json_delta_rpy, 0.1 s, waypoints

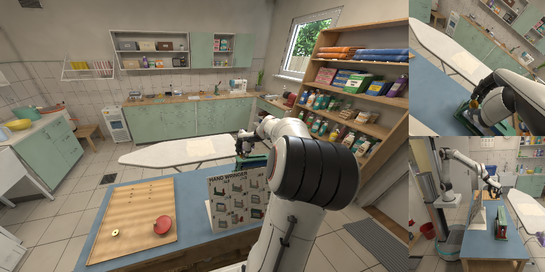R 616 -228 277, -1 1 -100, 100 8 -1, 21, tips 22 45 177, 34 88 178, 9 87 178, -15 61 79, -31 60 72. Base. Camera 29 137 816, 83 -18 -53, -21 -98 0

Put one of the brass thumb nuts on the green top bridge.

{"arm": {"position": {"x": 13.0, "y": -88.1, "z": -0.8}, "rotation": {"roll": -0.9, "pitch": -0.5, "yaw": -11.1}, "grip": 0.05, "thumb": {"thumb_x": 1.0, "thumb_y": 8.4, "thumb_z": -2.1}, "index": {"index_x": -0.8, "index_y": -4.3, "index_z": -1.1}, "middle": {"middle_x": 0.0, "middle_y": -4.0, "middle_z": -1.0}, "ring": {"ring_x": -0.4, "ring_y": 0.5, "ring_z": -0.5}, "little": {"little_x": 1.1, "little_y": -0.8, "little_z": 0.9}}, "base": {"forward": 0.3, "left": 0.5, "turn_left": 0.0}}
